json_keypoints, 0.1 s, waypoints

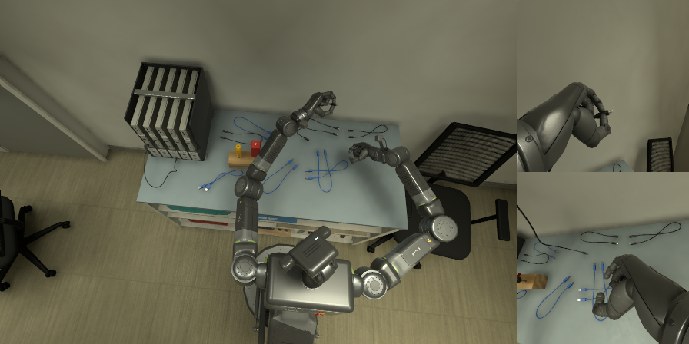R 590 -189 198, -21 75 -63, 90 -12 -43, 18, tips 17 24 106, 17 70 107, 6 44 74, -10 41 66, -21 39 59. L 723 -79 398, 17 -95 -27, -82 2 -58, 0, tips 18 -35 106, 19 -55 108, 7 -45 63, -10 -43 55, -22 -41 51. Base. Camera 35 178 1354, 35 3 -93, 9 -100 1
{"right": {"points": [615.1, -278.6, 274.5, 573.4, -187.0, 206.5, 607.5, -191.5, 190.2], "thumb": [16.7, 23.9, 106.5], "index": [17.0, 69.9, 107.4], "middle": [6.1, 43.9, 74.2], "ring": [-10.1, 40.6, 65.9], "little": [-21.2, 39.0, 59.4]}, "left": {"points": [702.4, 35.1, 430.2, 714.5, -78.6, 392.4, 731.0, -78.9, 404.0], "thumb": [17.9, -34.7, 106.0], "index": [18.8, -55.0, 107.6], "middle": [6.5, -44.8, 62.5], "ring": [-10.1, -43.3, 55.4], "little": [-22.0, -41.5, 50.7]}, "base": [0.0, 0.0, 0.000]}

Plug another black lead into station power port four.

{"right": {"points": [620.4, -266.7, 281.2, 574.3, -184.6, 204.3, 610.8, -184.7, 192.0], "thumb": [16.4, 23.2, 106.5], "index": [16.4, 69.9, 107.3], "middle": [6.6, 43.9, 73.8], "ring": [-10.2, 40.6, 64.7], "little": [-20.8, 39.0, 59.3]}, "left": {"points": [698.6, 34.6, 458.4, 707.3, -81.7, 428.5, 723.2, -82.0, 441.3], "thumb": [18.0, -39.1, 103.6], "index": [19.8, -50.1, 104.6], "middle": [6.5, -44.8, 62.4], "ring": [-10.2, -43.6, 55.3], "little": [-21.6, -41.5, 50.7]}, "base": [0.2, -0.6, 0.000]}
